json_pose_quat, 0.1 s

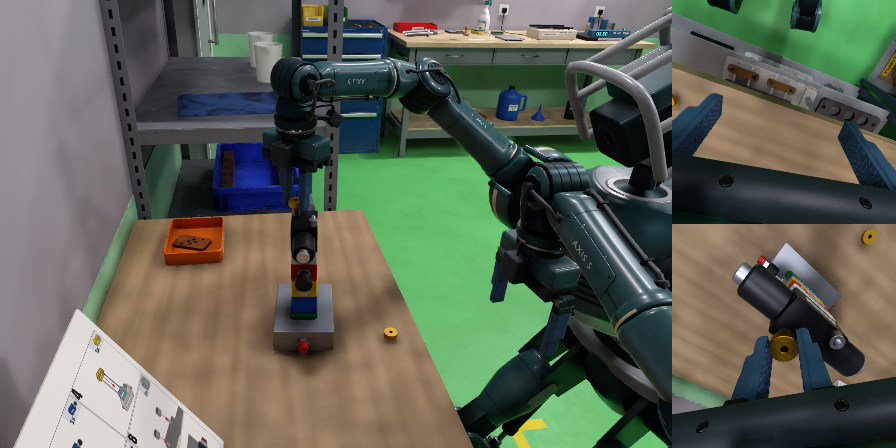R 549 -218 260, 0 0 -100, -61 79 0, 24. L 290 94 188, 0 0 -100, 0 100 0, 110. Base. Camera 734 556 646, -28 -83 -48, -95 30 3
{"right": {"position": [0.549, -0.218, 0.260], "rotation": [0.001, 0.323, -0.946, 0.001], "gripper": 0.024}, "left": {"position": [0.290, 0.094, 0.188], "rotation": [0.000, 0.000, -1.000, 0.000], "gripper": 0.110}, "base": [0.000, 0.000, 0.000]}

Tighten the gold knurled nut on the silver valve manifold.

{"right": {"position": [0.548, -0.218, 0.260], "rotation": [0.001, 0.392, -0.920, 0.001], "gripper": 0.035}}
